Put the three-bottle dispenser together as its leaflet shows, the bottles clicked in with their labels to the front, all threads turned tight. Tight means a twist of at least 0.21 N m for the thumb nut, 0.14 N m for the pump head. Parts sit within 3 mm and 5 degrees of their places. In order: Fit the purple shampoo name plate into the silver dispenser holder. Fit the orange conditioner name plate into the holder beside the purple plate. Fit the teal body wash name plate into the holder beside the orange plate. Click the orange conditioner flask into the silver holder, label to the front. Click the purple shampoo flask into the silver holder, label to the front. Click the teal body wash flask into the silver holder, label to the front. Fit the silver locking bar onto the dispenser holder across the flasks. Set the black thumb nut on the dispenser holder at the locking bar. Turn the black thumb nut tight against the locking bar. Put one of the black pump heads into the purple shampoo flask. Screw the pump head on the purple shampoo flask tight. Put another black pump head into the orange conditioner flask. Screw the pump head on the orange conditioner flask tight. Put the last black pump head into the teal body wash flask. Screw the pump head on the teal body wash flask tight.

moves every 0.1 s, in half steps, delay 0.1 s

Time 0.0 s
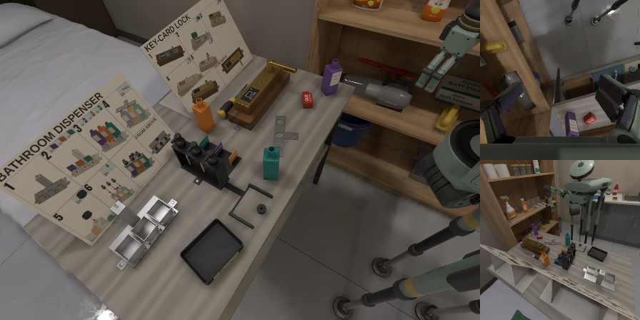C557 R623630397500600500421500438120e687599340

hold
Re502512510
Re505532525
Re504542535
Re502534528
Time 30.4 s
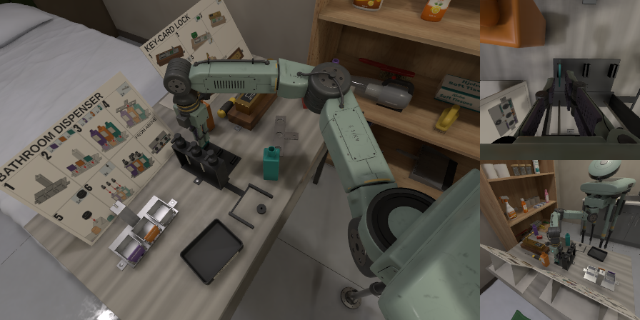C557 R451666383500600500585500447018e540612372

R500510500
hold
hold
R500500500500500500482
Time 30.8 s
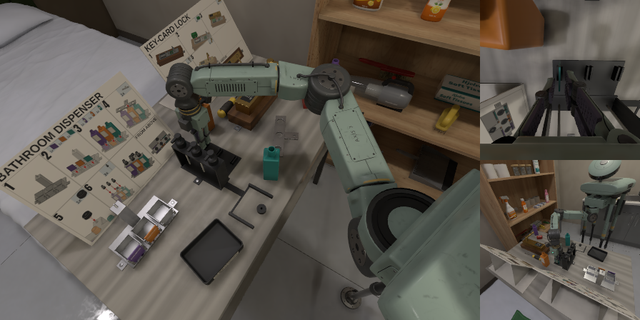C557 R451669383500600500585500447018e541613372

hold
hold
hold
hold
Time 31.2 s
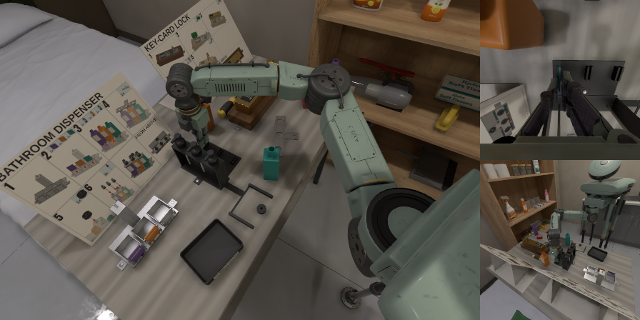C557 R451669383500600500585500447003e541613372

hold
hold
hold
hold
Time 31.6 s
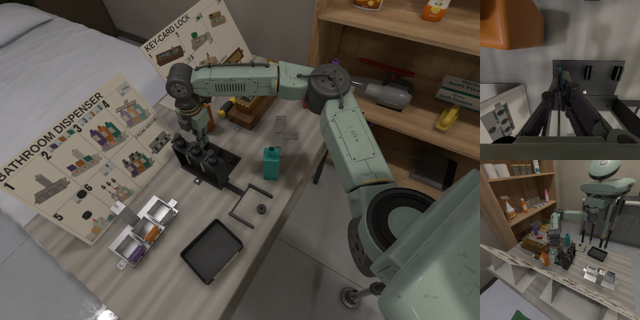C557 R451669383500600500585500447002e541613372

hold
hold
hold
R500490500
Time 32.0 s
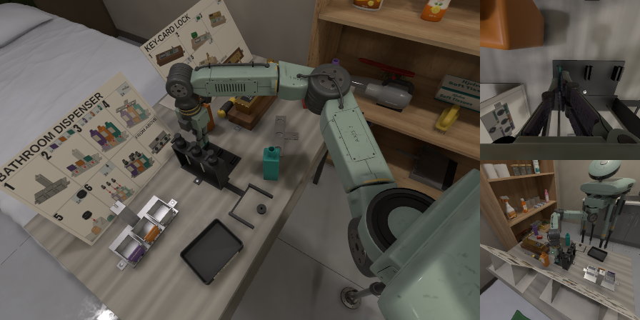C557 R451669383500600500585500447002e541613372

R500476500
R500454500
R500436500
R500416500501500498500e489454485
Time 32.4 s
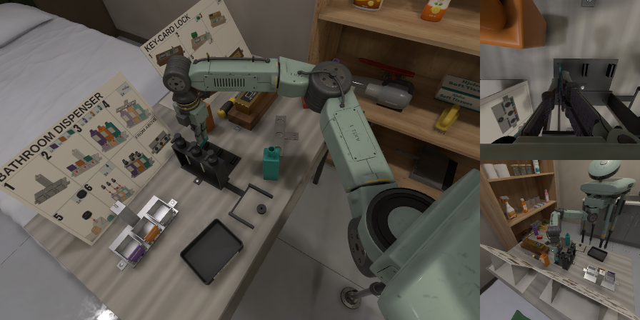C557 R451662383500600500585500447002e540611372

R500400500503500497500e486444480
R498390496e480444477
R495396488503500497500e477450475
R489404467504500498500e474452472
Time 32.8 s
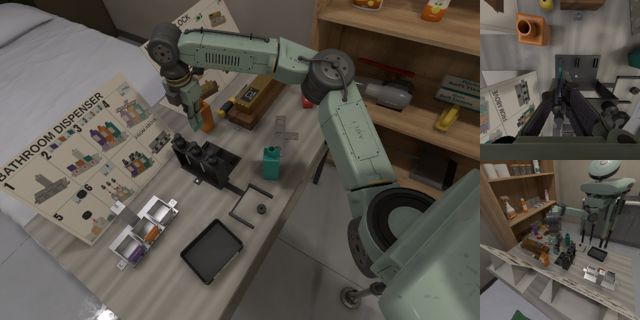C557 R451639382501600501585500447002e538600368

R483420446504502498500e474456472
R475452421504502498500e471468475
R470492406503500497500e472482481
R468522405503500497500
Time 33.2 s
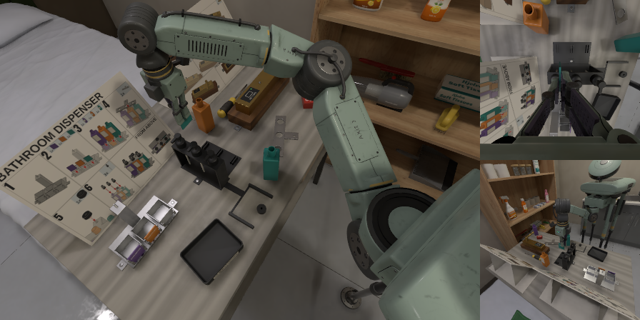C557 R447625368503600505584500446002e532591362

R470538403503500497500
R471550407503500497500e467508490
R472554410501500498500e464508487
R473554411501500498500e461512487
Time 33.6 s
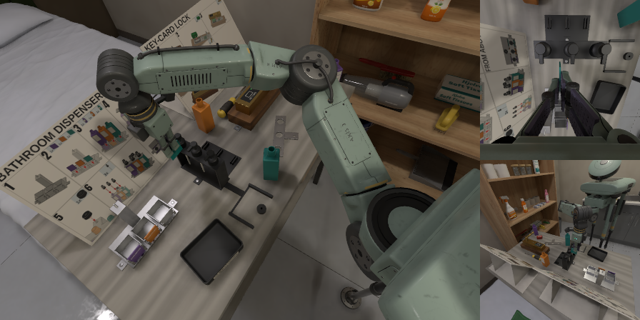C557 R440634348505600508584500446002e525591359

R472558410503500500500e455516485
R473558414503500500500e452516483
R475560418501500498500e452520480
R478554434e457518482
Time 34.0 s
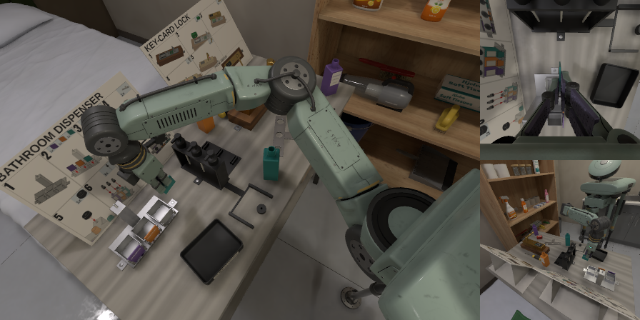C557 R434647328506599510584500446002e515594356

R483548446500500500500
R490536465
R496524483500500500500
R497510495
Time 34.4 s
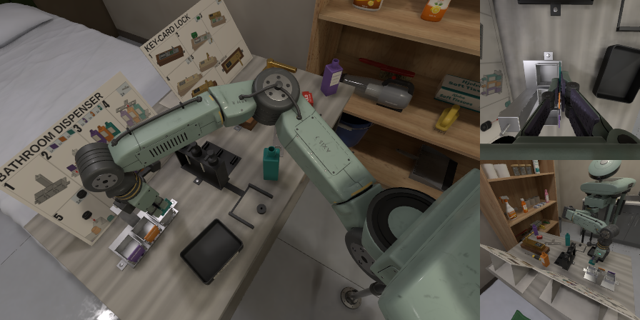C557 R431656318507599510584500446002e507598353

hold
hold
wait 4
R497502495
R493506489
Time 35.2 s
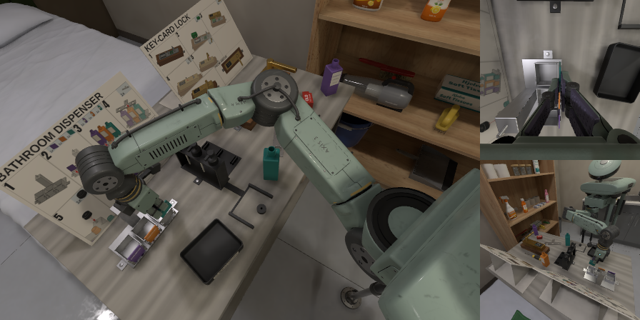C557 R430657318507599510584500446002e506599352

R495512490
R498518496
R497518500
R496514502
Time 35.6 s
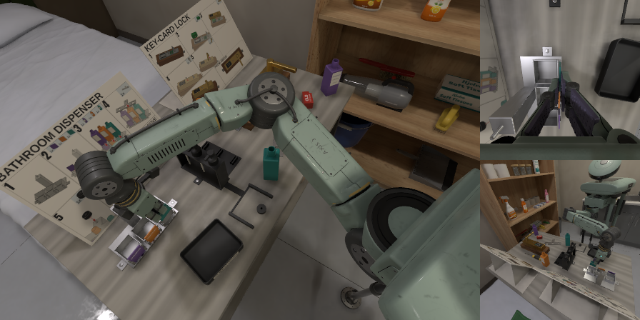C557 R429660316507599510584500446002e505600352

R497510503
R499508502
R498506499
R498506496
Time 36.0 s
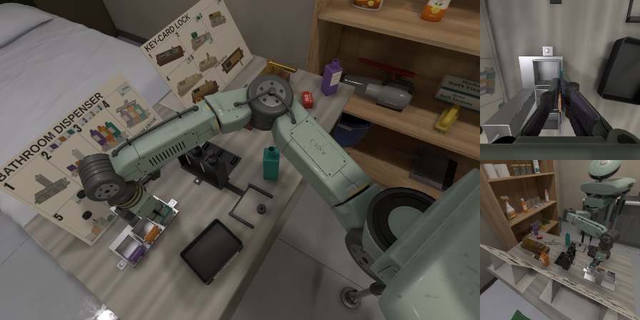C557 R429662316507599510584499446002e504602352

R500506500496500502500e509498505
R502506504490500505500
R503508505488500508500
R505512507488500508500
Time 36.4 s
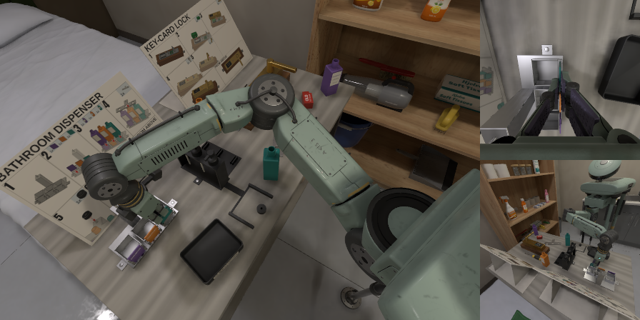C557 R429664316505600507584499446002e506602353

R505514504490500505500
R502516501
R500514500
R500510500
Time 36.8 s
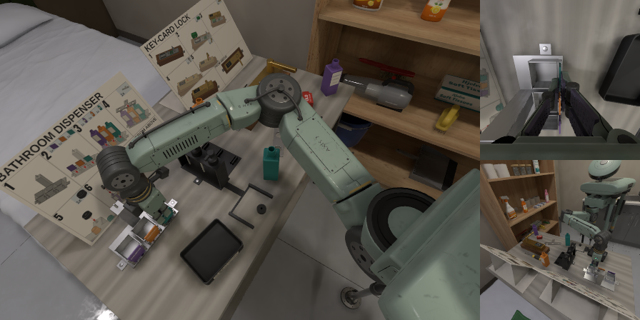C557 R429667317501600500584499446002e509605357

hold
hold
R502504501500500500510
hold
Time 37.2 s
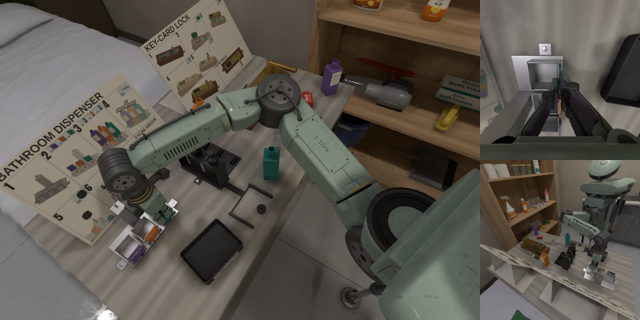C557 R429668317501600500584499446002e509606358

R499502502
hold
hold
hold
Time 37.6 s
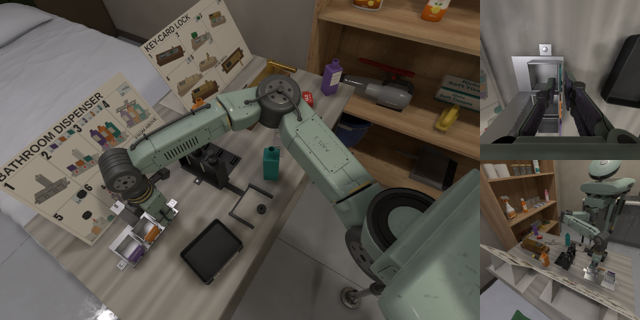C557 R429668317501600500584499446016e509606358

R500490500
R500476500
R500454503e507476495
R503436508500502500500e511466493
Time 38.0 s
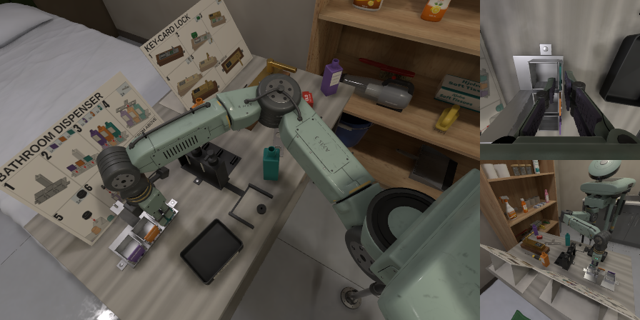C557 R429666317501600500584499446016e510605358

R508422525e518464497
R511416546500502500540e526466501
R514420564500502500540e532470506
R519432579500504500540e536478510
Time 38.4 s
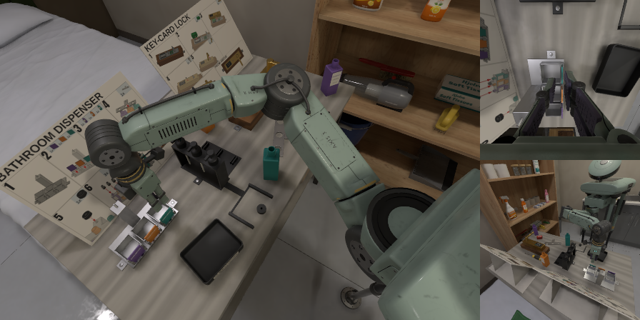C557 R431649323501600500583500445017e514598357

R521446592500504500540e538484514
R522458595500504500540e534490513
R522466603500504500535e534494513
R524474602501504498500e529500512
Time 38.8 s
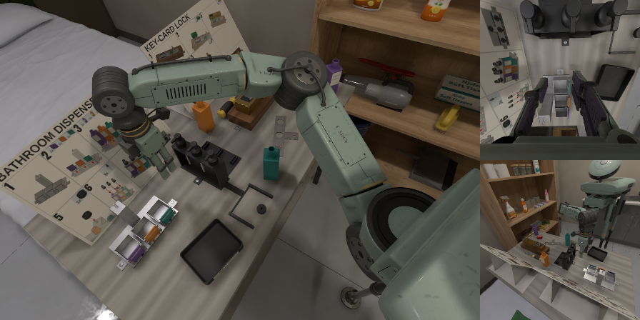C557 R435636342500600500582500443048e522594360

R525478603501504498500e523498509
R525482603502504501500e521498510
R524486605502504501500e518502507
R526488609501504498500e509504505
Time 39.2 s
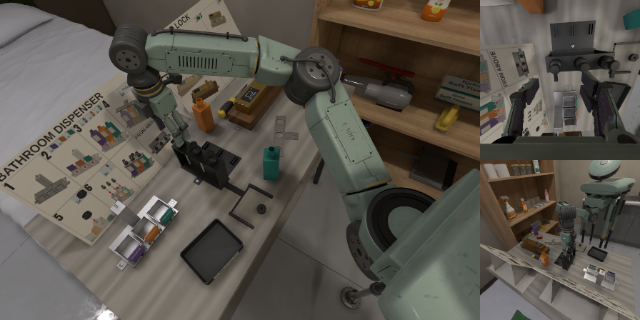C557 R441631365500600499580499440074e528594362

R524492607501504498500e503506503
R524498607502504501500e499508504
R524510602502504501500e495514503
R522520598e487518502
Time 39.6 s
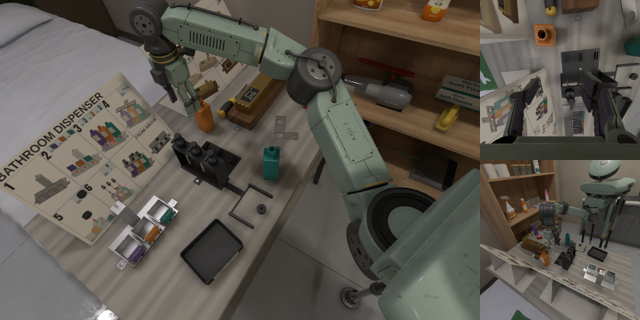C557 R447629389500600499578499438074e529595363

R516534577503502500500e489520507
R510542556
R505538531
R501526511
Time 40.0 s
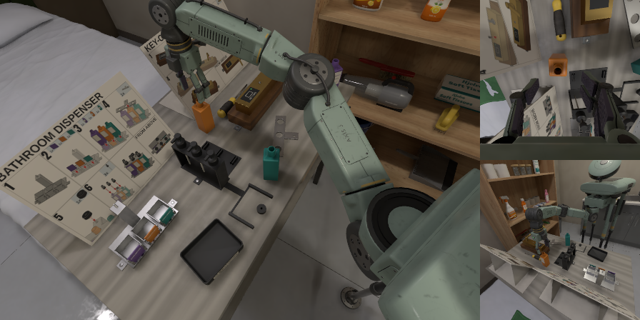C557 R451636406500600499577500437074e527600364

R499512502
R500504500
R500500500500502500500
hold
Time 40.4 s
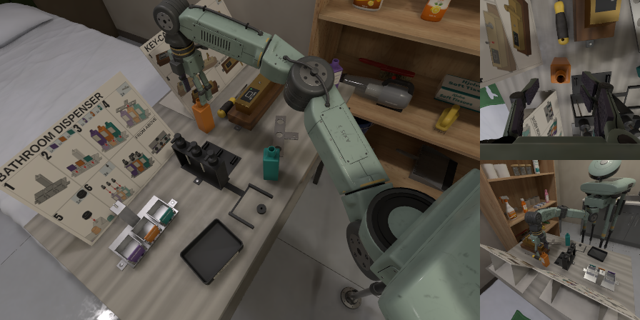C557 R451639408500600500577500437074e527602365

hold
hold
hold
R500500500500490500500
R501500498500478500500
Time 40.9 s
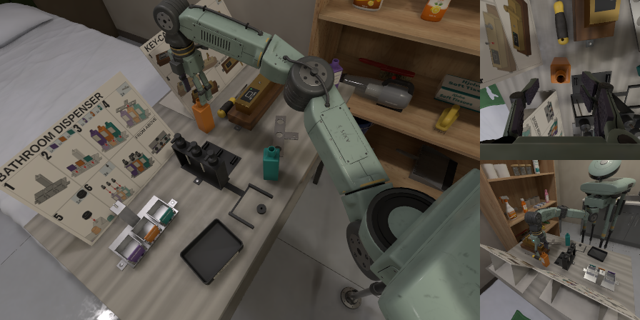C557 R451639408500600500577500436074e527602365

R500500497500460500500
R500502497500442500500
R498502499500428500500e500500500
R500502500500418500500
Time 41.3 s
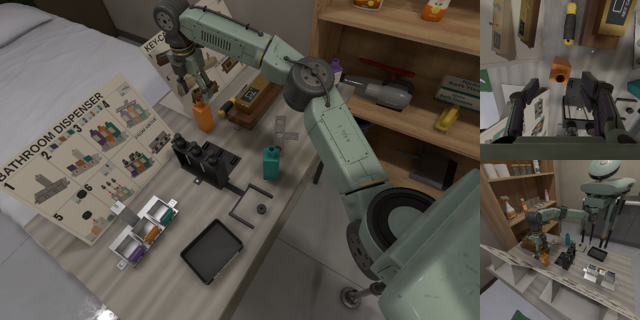C557 R451639407500600500592500461074e527603366

R500502500500414500500
R500504500500412500500e502504501
R498504499500414500500
R501502498500416500500
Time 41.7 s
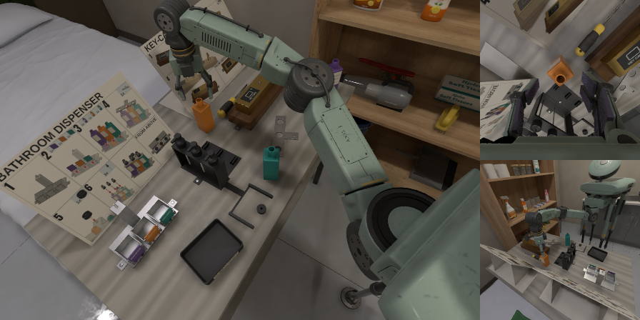C557 R451640407500600500597500524074e528603366

R501510498500422500500e503506505
R500520500500434500488e506508505
R500544500500462500500e511520512
R500568500e514532517
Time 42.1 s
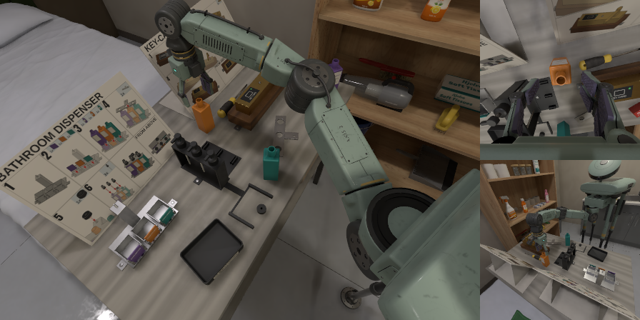C557 R451642407500600500568500573074e528605367

R502566501e513534516
R500554500e512526510
R500538500
R500526500500500500475
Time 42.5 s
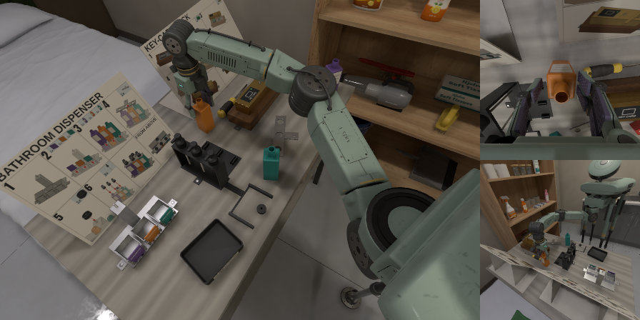C557 R451656407500600500564500577062e532611370

R500514500
hold
hold
hold
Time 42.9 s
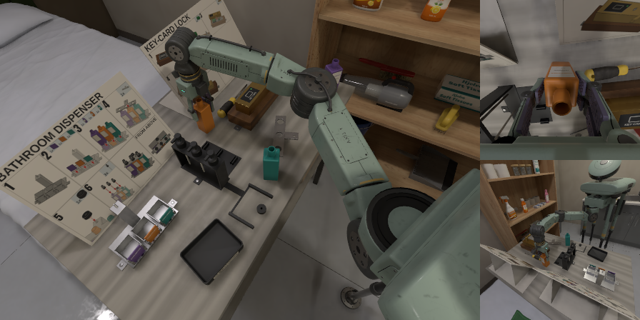C557 R451659407500600500564500577048e532613370

hold
hold
hold
hold
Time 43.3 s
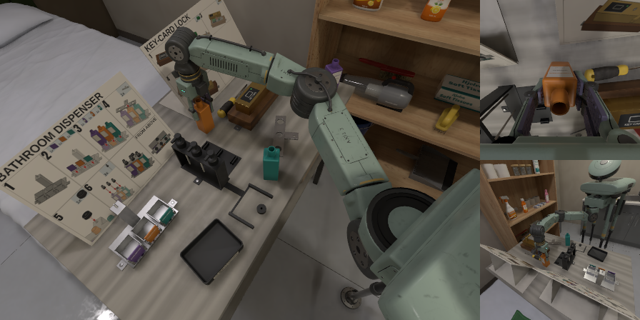C557 R451659407500600500564500577045e532613370

hold
hold
hold
R500488500
R500474500500504500500
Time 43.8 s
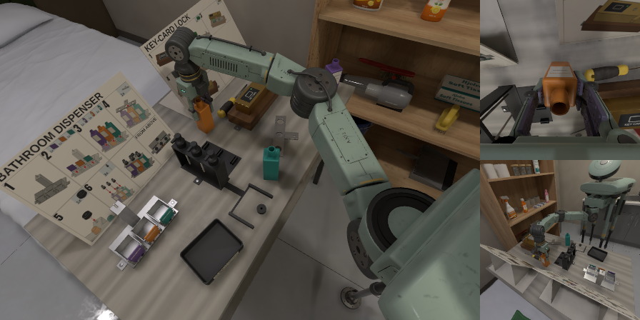C557 R451659407500600500564500577045e532613370

R500452500500516500500
R498432499500530500500
R497412492500546500500e478452479
R493398481500560500500e474442472
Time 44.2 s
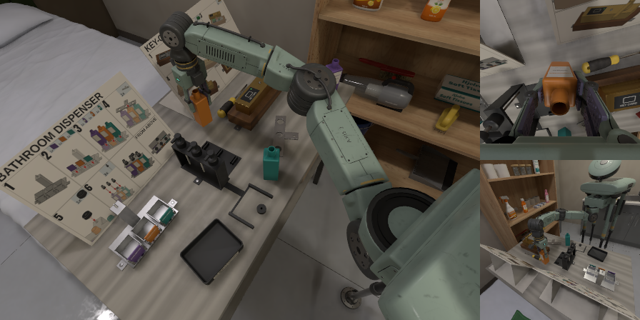C557 R451647407500600500576500565045e530609369

R487398463500572500500e475444471
R480408446500580500500e475450471
R478426436501582498500e479458472
R474436428500584500500e482462474
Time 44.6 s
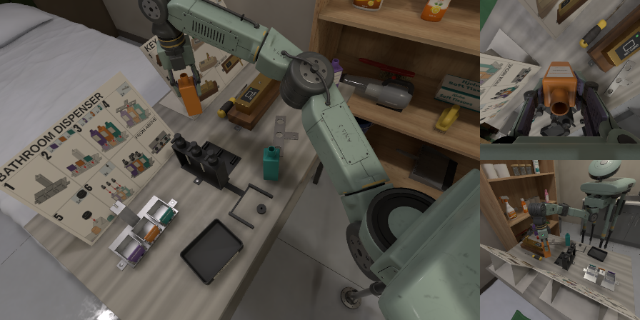C557 R448626397500600500599500515045e525597363

R473450424498582499500e485470474
R471458420498584499500e482472474
R473468421500584500500e485474477
R471470417500586500500e487474476
